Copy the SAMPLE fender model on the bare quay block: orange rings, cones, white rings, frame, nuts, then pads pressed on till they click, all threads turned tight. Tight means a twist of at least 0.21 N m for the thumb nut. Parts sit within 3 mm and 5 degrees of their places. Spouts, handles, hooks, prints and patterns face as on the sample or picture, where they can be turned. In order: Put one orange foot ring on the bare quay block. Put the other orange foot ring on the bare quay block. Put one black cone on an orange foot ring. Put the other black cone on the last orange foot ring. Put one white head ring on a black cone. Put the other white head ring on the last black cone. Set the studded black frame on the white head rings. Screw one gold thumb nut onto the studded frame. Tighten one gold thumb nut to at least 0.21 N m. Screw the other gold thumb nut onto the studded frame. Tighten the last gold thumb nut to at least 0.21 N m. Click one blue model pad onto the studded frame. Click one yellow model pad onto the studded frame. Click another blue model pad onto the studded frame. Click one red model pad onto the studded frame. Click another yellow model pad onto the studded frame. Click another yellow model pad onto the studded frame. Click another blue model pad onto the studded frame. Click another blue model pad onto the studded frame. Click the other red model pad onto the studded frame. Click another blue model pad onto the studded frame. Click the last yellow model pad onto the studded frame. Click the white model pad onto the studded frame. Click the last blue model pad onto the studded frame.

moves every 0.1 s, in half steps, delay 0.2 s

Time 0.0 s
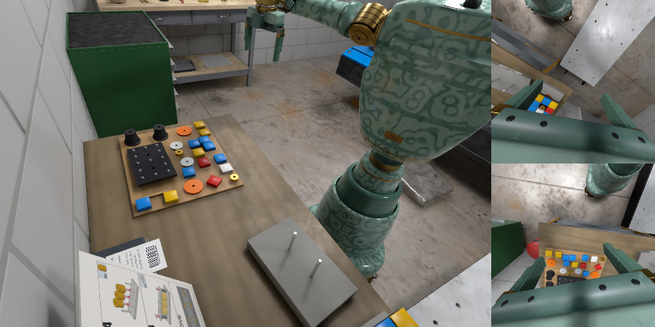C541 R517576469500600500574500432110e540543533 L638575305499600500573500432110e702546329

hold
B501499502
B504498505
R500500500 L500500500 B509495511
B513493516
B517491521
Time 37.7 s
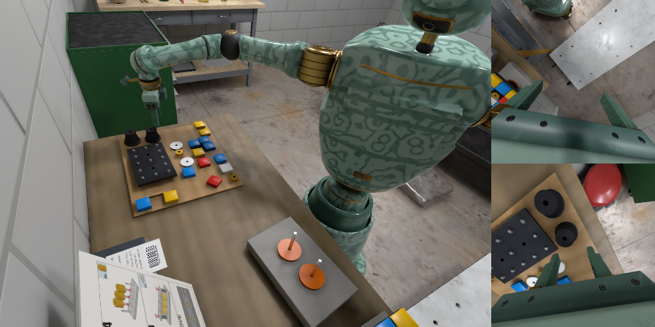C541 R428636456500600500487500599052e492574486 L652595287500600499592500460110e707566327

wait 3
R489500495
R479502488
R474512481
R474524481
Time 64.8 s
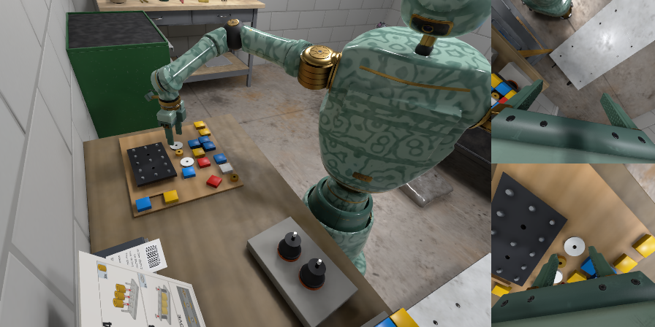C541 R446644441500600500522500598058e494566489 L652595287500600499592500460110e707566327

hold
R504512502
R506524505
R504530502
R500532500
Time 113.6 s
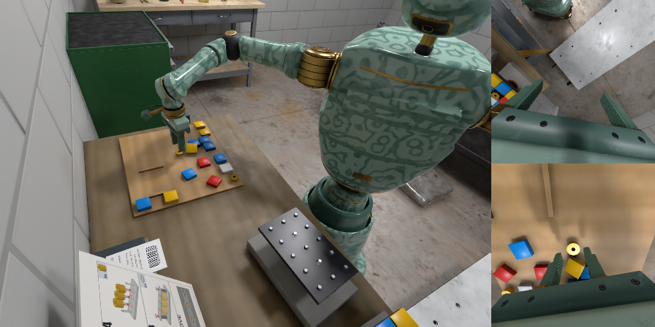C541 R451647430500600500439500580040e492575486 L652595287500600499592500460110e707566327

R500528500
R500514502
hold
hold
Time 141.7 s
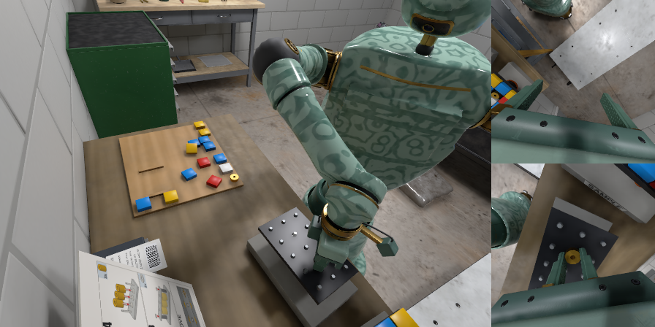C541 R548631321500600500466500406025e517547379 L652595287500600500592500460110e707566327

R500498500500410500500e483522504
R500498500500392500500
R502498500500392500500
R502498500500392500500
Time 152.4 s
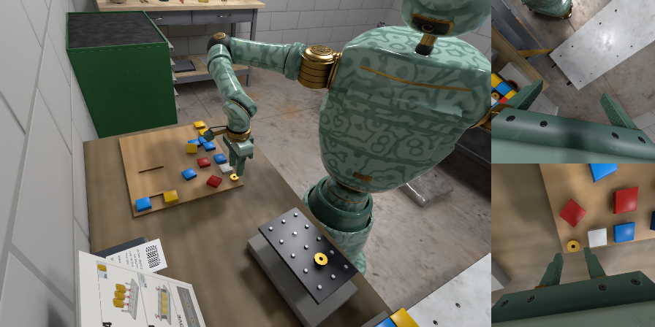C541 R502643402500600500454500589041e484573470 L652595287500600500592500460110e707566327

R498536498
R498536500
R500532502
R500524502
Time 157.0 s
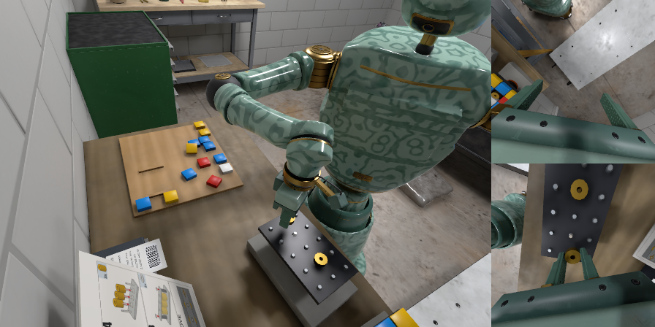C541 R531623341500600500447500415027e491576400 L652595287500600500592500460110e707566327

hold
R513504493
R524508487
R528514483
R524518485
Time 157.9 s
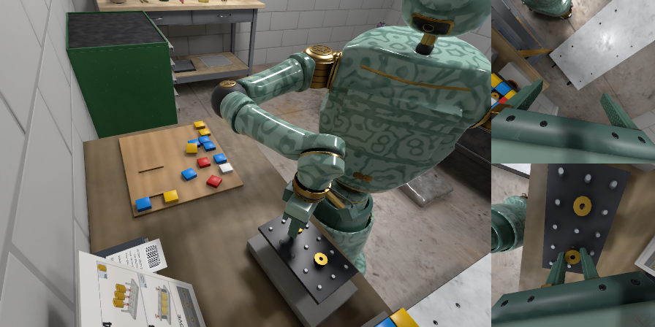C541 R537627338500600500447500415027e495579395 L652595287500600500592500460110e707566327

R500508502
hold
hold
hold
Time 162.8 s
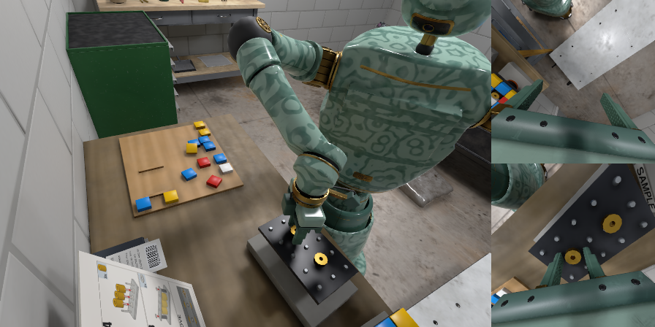C541 R537630337500600500526500403039e502545393 L652595287500600500592500460110e707566327

R502500498500392500500
R502500500500392500500
R502500502500392500500e490524503
R502500502500392500500
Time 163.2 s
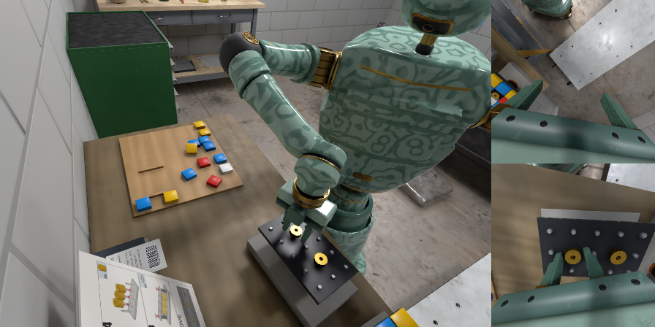C541 R537630337500600500588500452039e499553394 L652595287500600500592500460110e707566327

R502498500500392500500
R502500500500392500500
R502500502500392500500
R502500502500390500500
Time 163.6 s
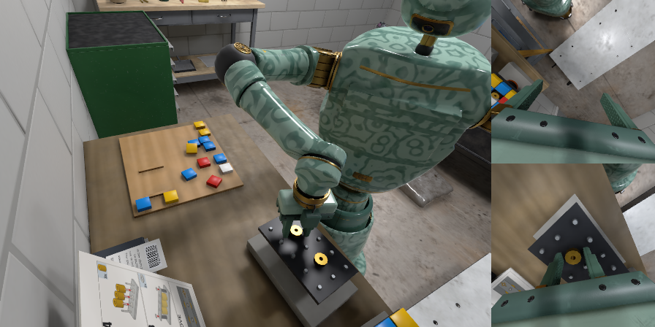C541 R537630337500600500595500530039e497558394 L652595287500600500592500460110e707566327

R502498502500392500500
R502498502500392500500
R502500502500392500500
R500500502500392500500
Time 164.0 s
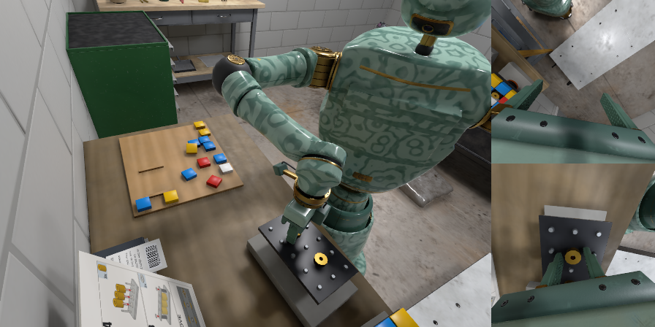C541 R537630337500600500535500594039e495565394 L652595287500600500592500460110e707566327

R500500502500392500500
R500500504500392500500
R500500504498392500500
R500498502498392500500
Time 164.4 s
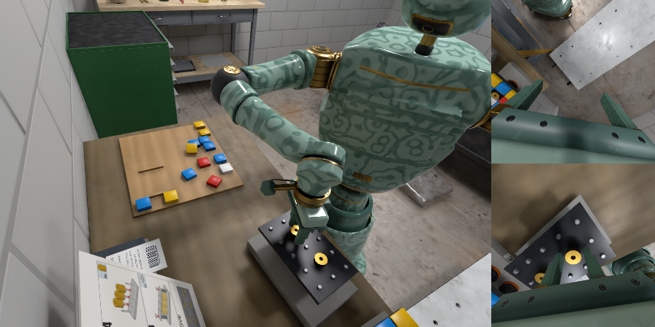C541 R537630337500600501466500594039e495571395 L652595287500600500592500460110e707566327

R500498502500392500500e500520502
R500500502500392500500
R500500502500392500500
R500500500500392500500
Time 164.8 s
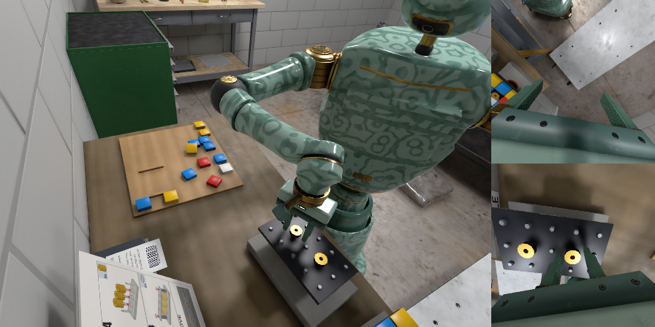C541 R537630338500600500409500541039e495577395 L652595287500600500592500460110e707566327

R498500500498398500500
R500500500498436500500
R500498502500484500461
R502498502500540500500
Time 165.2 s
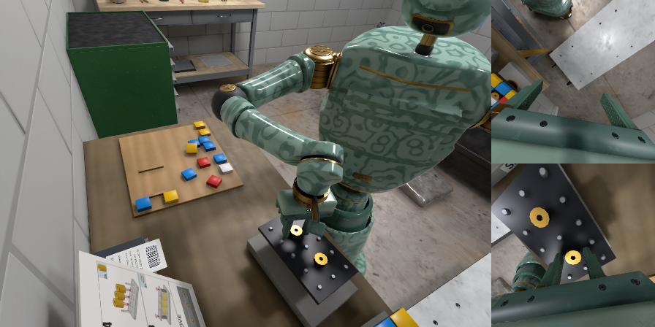C541 R537630338500600500406500465039e495582396 L652595287500600500592500460110e707566327

R502498500500582500500
R502500500500600500500
R502500500500604500500
R502500500500606500500
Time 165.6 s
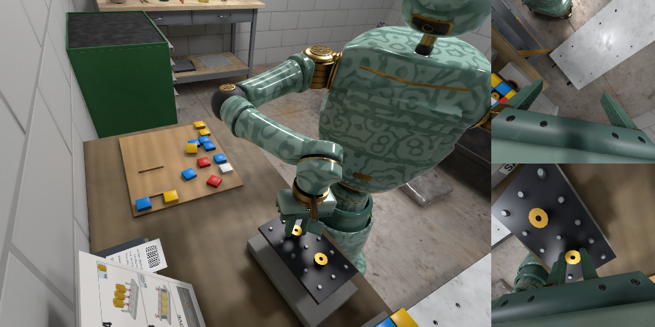C541 R537630338500600500401500513025e495578395 L652595287500600499592500460110e707566327

R502500500500606500500
R502500500500604500500
R500500500500604500500
R500500500502604500500
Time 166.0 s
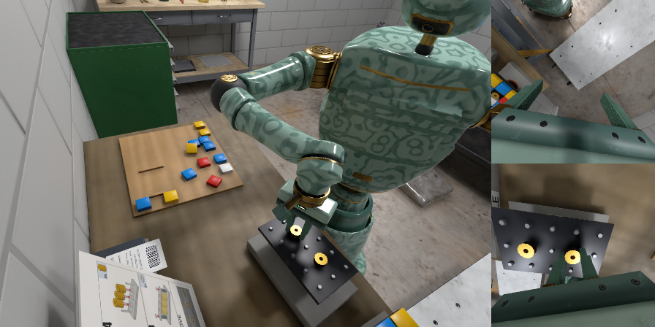C541 R537630338500600500439500579025e495572395 L652595287500600500592500460110e707566327

R500500500502604500500
R500500500500604500500
R500500500500604500500
R500500500500604500500
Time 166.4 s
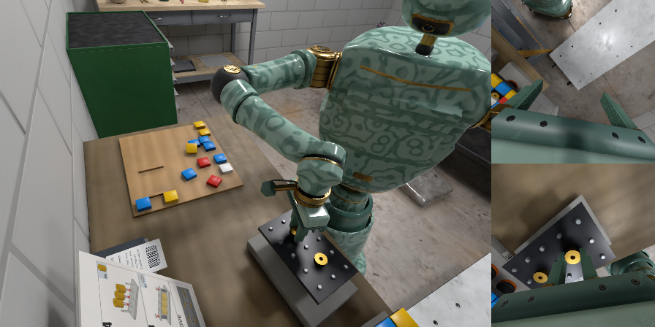C541 R538630337500600500511500599025e495567395 L652595287500600500592500460110e707566327

R498500500500604500500
R498500500500604500500
R498500500500606500500
R498500500500606500500
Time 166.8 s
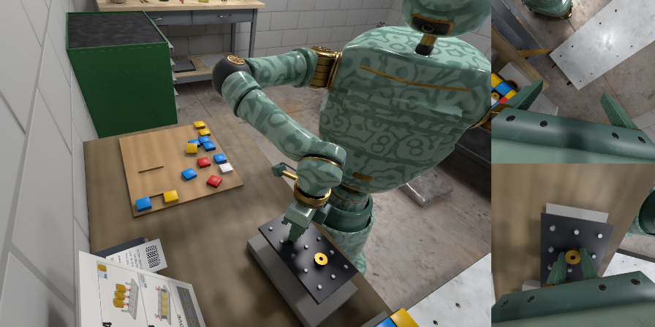C541 R537630337500600500577500563025e496561394 L652595287500600500592500460110e707566327

R498500502500604500500
R498500502500604500500
R498500502500604500500
R498500502500604500500
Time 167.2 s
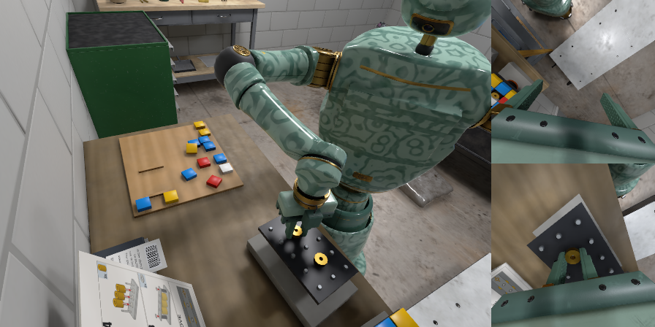C541 R537630337500600500600500500025e498555394 L652595287500600500592500460110e707566327

R498500502500604500500
R498500502500604500500e517462496
R498500502500604500500
R498500502500604502500
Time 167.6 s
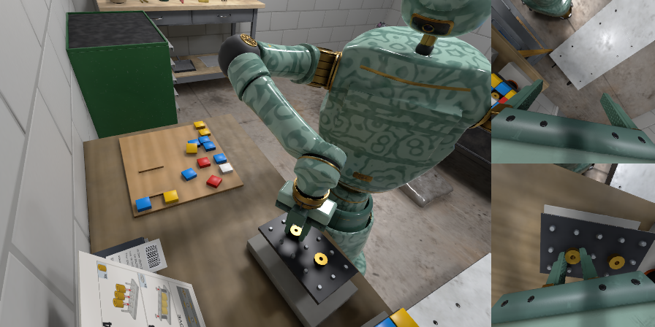C541 R537630337500600500564500424025e501548393 L652595287500600499592500460110e707566327

R500500502500604502500
R500500502500604500500
R500500502500598500500
R500500502500562502500
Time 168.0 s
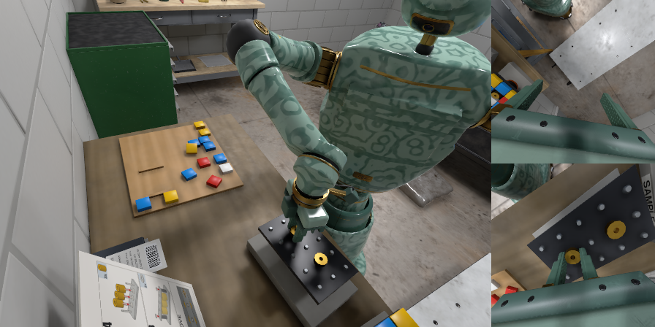C541 R537630337500600500492500400025e505541392 L652595287500600499592500460110e707566327

hold
hold
hold
R500500500500454500514
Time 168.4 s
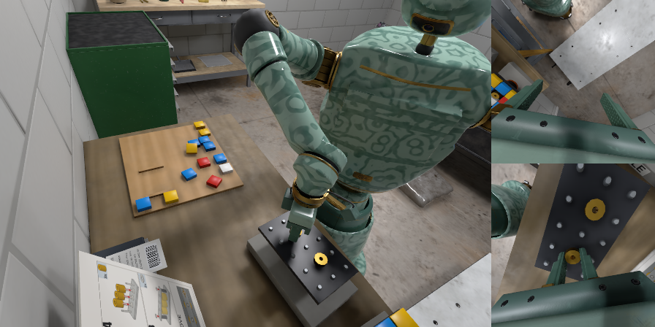C541 R537630338500600500466500406025e507538392 L652595287500600500592500460110e707566327

R500500500500408500500
R498500500500390500500
R500498500500390500500
R500498498500390500500
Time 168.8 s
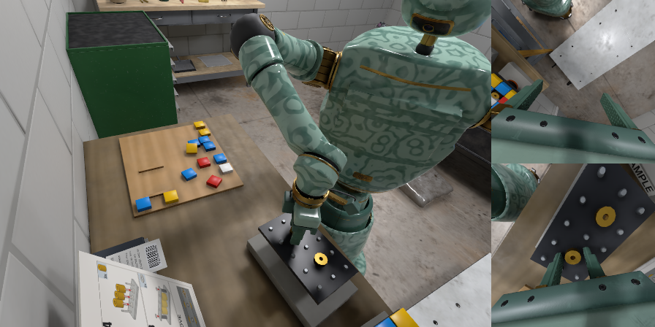C541 R537630337500600500518500402039e503544393 L652595287500600500592500460110e707566327

R502498498500390500500
R502500500500390500500
R502500500500388500500
R502500500500388500500
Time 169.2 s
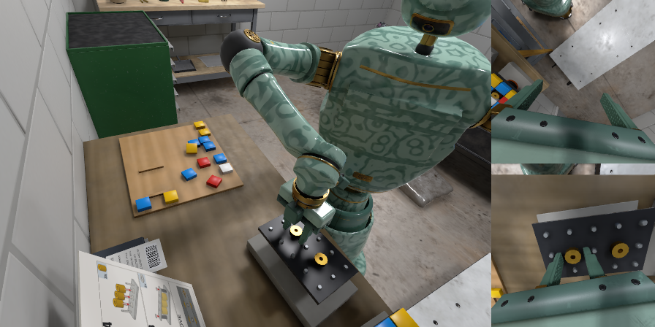C541 R537630337500600500578500438039e499551393 L652595287500600500592500460110e707566327

R502500500500390500500e494524499
R502500502500390500500
R502498502500390500500
R502498502500390500500
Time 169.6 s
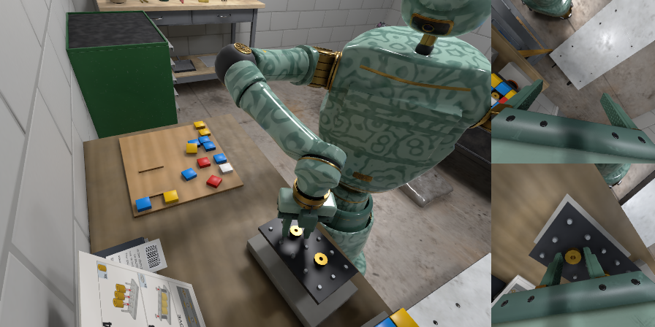C541 R537630337500600500597500526039e497557394 L652595287500600500592500460110e707566327

R502500502500390500500
R502500502500390500500
R502500502500388500500
R502500502500390500500
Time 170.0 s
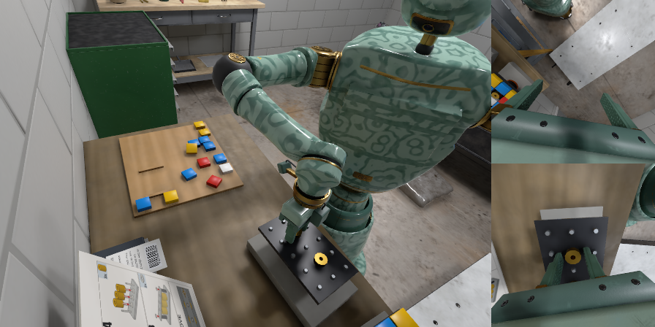C541 R537630337500600500547500588039e496564394 L652595287500600500592500460110e707566327

R500500502500390500500
R500500502500390500500
R500500504498390500500
R500498504498390500500
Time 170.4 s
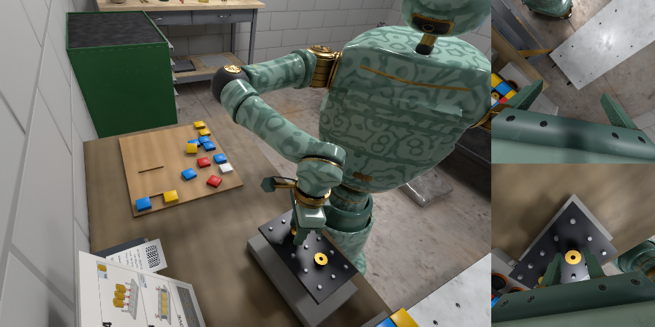C541 R537630337500600500477500597039e495571395 L652595287500600500592500460110e707566327

R500498502500390500500
R500500502500388500500
R500500502500388500500
R498500502500390500500
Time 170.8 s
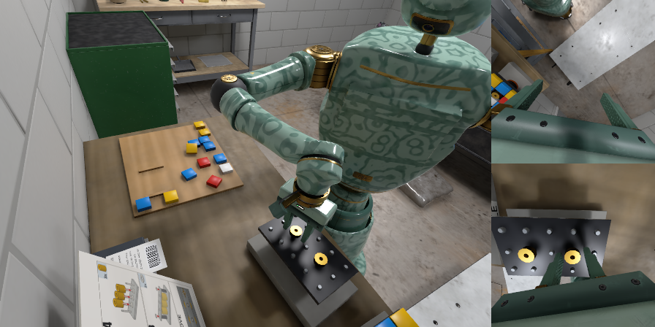C541 R537630338500600500413500550039e495577395 L652595287500600499592500460110e707566327

R500500500498390500500
R500500500498390500500
R500498500500396500500
R500498500500434500500
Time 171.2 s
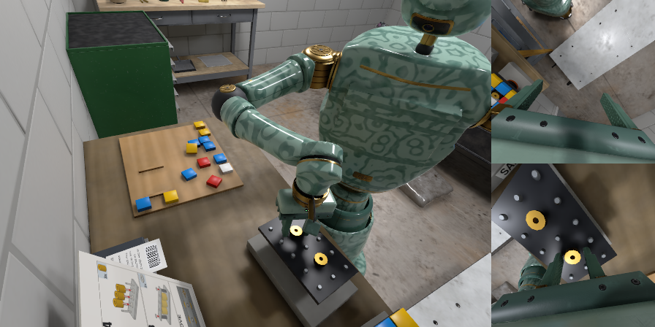C541 R537630338500600500408500461039e495583396 L652595287500600500592500460110e707566327

R500500502500484500461
R500500502500544500500
R500498502500588500500
R502498502500608500500
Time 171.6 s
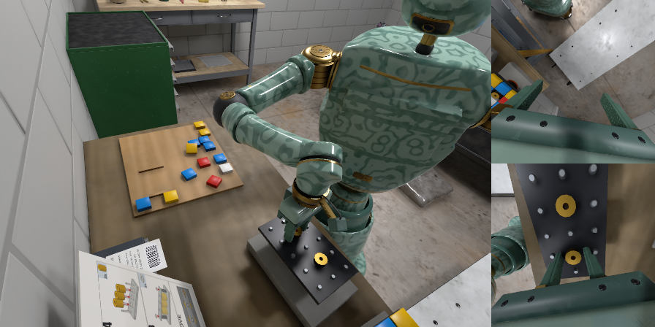C541 R537630338500600500420500440027e496584396 L652595287500600500592500460110e707566327

R502498502500612500500
R502498500500612500500
R502498500502612500500
R502498500500612500500
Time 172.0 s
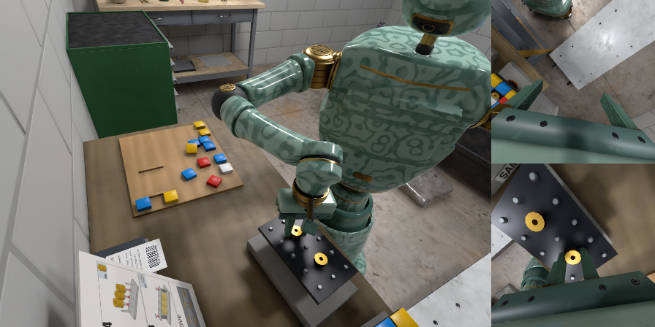C541 R537630338500600500401500515027e495578396 L652595287500600500592500460110e707566327

R502498500500610500500
R502498500500610500500
R500498500500612500500
R500498500500612500500
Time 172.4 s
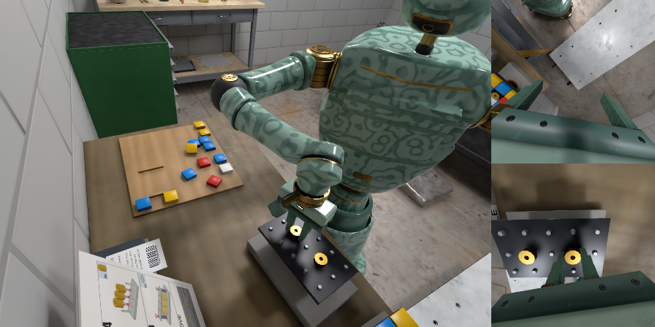C541 R537631338500600500452500588027e495572395 L652595287500600500592500460110e707566327

R500498500500612500500
R500498500500612500500
R500498500500610500500
R500498500500610500500
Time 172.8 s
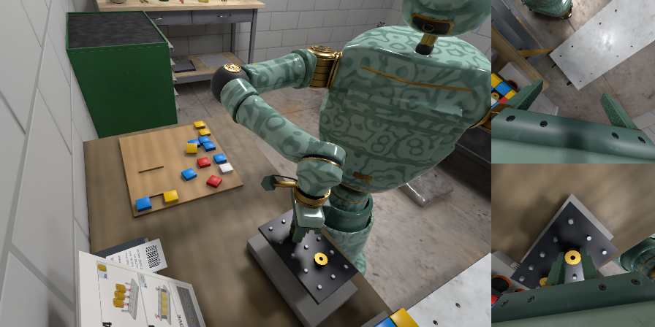C541 R537631337500600500523500597027e495566395 L652595287500600500592500460110e707566327

R498498500500612500500
R498498500500612500500
R498498500500612500500
R498498500500610500500e510464497
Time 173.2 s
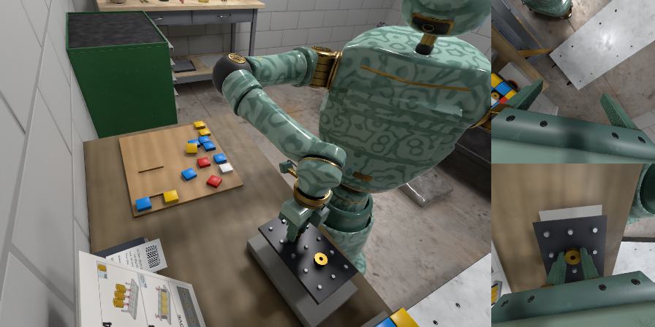C541 R537631337500600500592500540027e497560394 L652595287500600500592500460110e707566327

R498498502500610500500
R498498502500612500500
R498498502500612500500
R498498502500612500500
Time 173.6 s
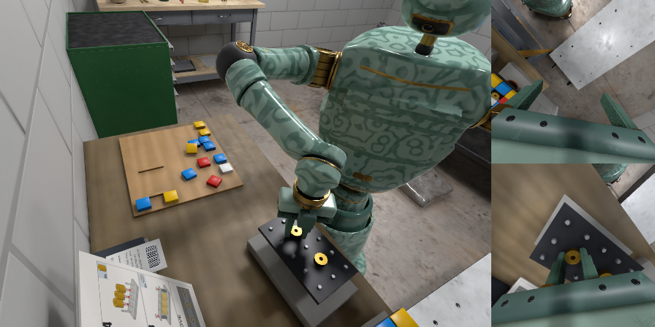C541 R537631337500600500592500460027e499552393 L652595287500600500592500460110e707566327

R498498502500612500500
R498498502500610500500
R498498502500610500500
R500498502500610502500
